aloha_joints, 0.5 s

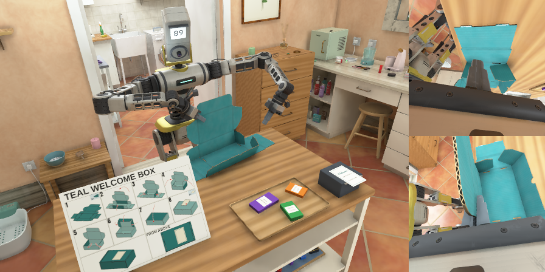R joints 101 56 -98 125 119 -47 145, 344 -48 204, -3 71 -71, 100 7 2, 2. L joints 108 68 -123 93 130 -73 -93, 407 300 104, -14 -51 -85, 96 -27 0, 0. Torso joints 433. Base. Camera 1406 -639 800, -76 42 -49, 52 85 -6
[1.891, 1.187, -2.141, 1.622, 2.261, -1.279, -1.624, 0.00, 1.771, 0.974, -1.708, 2.190, 2.075, -0.825, 2.536, 0.02, 0.433, 0.000, 0.000, 0.000]

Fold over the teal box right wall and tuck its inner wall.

[1.770, 1.201, -2.135, 1.468, 2.324, -1.167, -1.632, 0.48, 1.721, 1.037, -1.689, 2.190, 2.113, -0.808, 2.433, 0.00, 0.433, 0.000, 0.000, 0.000]
